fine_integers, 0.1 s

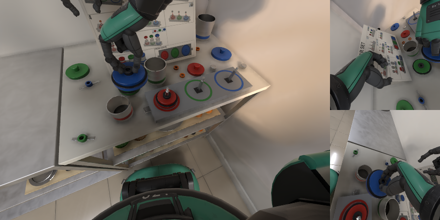R 437 46 147, 0 1 -100, 24 97 1, 20, tips 15 29 124, 24 65 125, 6 64 125, -10 43 56, -22 42 51. L 599 145 221, 1 -1 -100, -45 89 -1, 39, tips 16 -20 124, 24 -73 126, 7 -74 126, -10 -41 66, -22 -40 59. Base. Camera 182 -11 351, 49 -10 -87, -14 -99 4
43681,4621,14690,-3829,-31163,-140,2005,1534,2940,12411,2366,6469,12518,629,6422,12479,-1009,4319,5578,-2202,4220,5060,59911,14533,22102,-7270,30468,-192,3926,1555,-1962,12405,2420,-7349,12579,651,-7427,12556,-997,-4058,6562,-2178,-3952,5930,0,0,0

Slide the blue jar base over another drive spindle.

44331,-1838,14849,-4236,-31107,-3,539,1642,4794,11854,2272,5488,12194,576,5438,12059,-1021,4348,5564,-2164,4221,5047,59927,14525,22130,-7268,30464,-180,3936,1547,-1935,12406,2418,-7355,12577,647,-7372,12508,-1000,-4061,6547,-2088,-3976,5935,0,-2,1
